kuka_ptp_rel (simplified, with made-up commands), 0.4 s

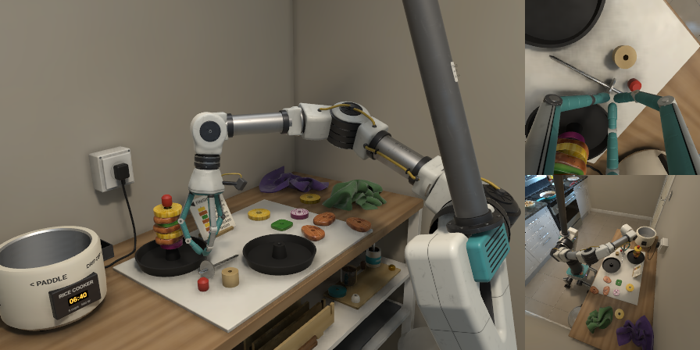R joints 132 12 -104 68 -60 84 138, 654 96 899, -1 16 -99, -8 98 16, 7, tips 0 -12 196, 8 4 195, -8 4 195. Torso joints 134. Base. Camera -104 776 1411, 61 -73 -31, -77 -63 -4

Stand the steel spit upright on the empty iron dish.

PTP_REL {A1 -1.05, A2 0.53, A3 -0.50, A4 1.87, A5 -0.87, A6 -1.23, A7 0.40}
GRIP(25.3)
SET_thumb({thumb_x 0.0, thumb_y -0.3, thumb_z -0.3})
SET_index({index_x -0.3, index_y 0.2, index_z -0.2})
SET_middle({middle_x 0.3, middle_y 0.2, middle_z -0.1})
